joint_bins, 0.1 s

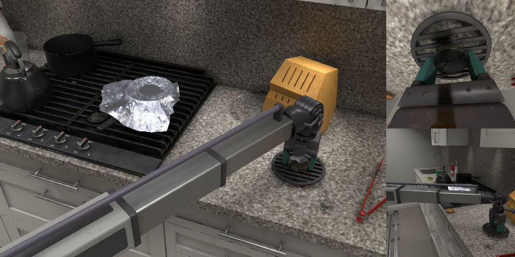R joints 28 222 222 0 -90 -28, 792 -402 30, 0 0 -100, 0 -100 0, 66. Torso joints 661. Base. Camera -207 -477 871, 74 31 -60, 38 -93 -1

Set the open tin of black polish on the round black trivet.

128 128 128 128 128 128 226 128 128 128 128
